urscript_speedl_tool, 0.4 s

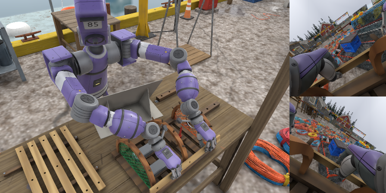R 154 850 495, 21 96 -17, 61 -27 -74, 3, tips 16 36 124, 22 54 125, 3 54 125, -12 53 122. L 319 852 624, 16 96 -23, -61 28 74, 3, tips 15 -34 124, 19 -52 126, 4 -54 126, -13 -53 122. Base. Camera 962, 1 64 77, 100 -2 0

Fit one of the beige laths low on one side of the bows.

speedl(in_tool([0.000, -0.025, -0.001, 0.00, 0.00, 0.00]), a=5) # right
rq_move(255) # right
set_thumb([-0.001, -0.011, 0.008]) # right
set_index([0.001, 0.007, 0.005]) # right
set_middle([0.000, 0.000, 0.000]) # right
set_ring([-0.002, 0.005, 0.002]) # right
speedl(in_tool([-0.001, 0.027, 0.001, 0.00, 0.00, 0.00]), a=5) # left
rq_move(255) # left
set_thumb([-0.002, 0.012, 0.005]) # left
set_index([0.001, -0.007, 0.002]) # left
set_middle([0.000, 0.000, 0.000]) # left
set_ring([-0.001, -0.005, 0.002]) # left
set_base([0.000, 0.000, 0.000])
